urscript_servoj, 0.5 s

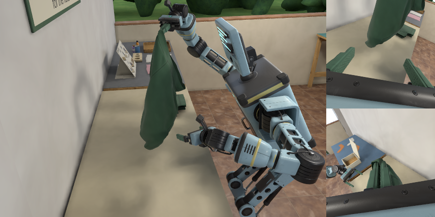R joints 151 24 -58 67 105 -70 2, 551 -48 1461, 51 79 -34, 84 -54 0, 3. L joints 113 92 -74 120 145 -45 -54, 451 290 1090, 40 -85 -35, -90 -43 1, 110. Torso joints 380. Base. Camera 599 1358 1764, -3 -89 -46, -100 5 -3
servoj([2.6366, 0.4171, -1.0197, 1.1690, 1.8347, -1.2264, 0.0346]) # right
rq_move(248) # right
servoj([1.9748, 1.6072, -1.2997, 2.1020, 2.5386, -0.7926, -0.9416]) # left
rq_move(0) # left
set_torso([0.380])
set_base([0.000, 0.000, 0.0000])

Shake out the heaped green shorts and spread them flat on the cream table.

servoj([2.6362, 0.4182, -1.0190, 1.1710, 1.8339, -1.2236, 0.0356]) # right
rq_move(252) # right
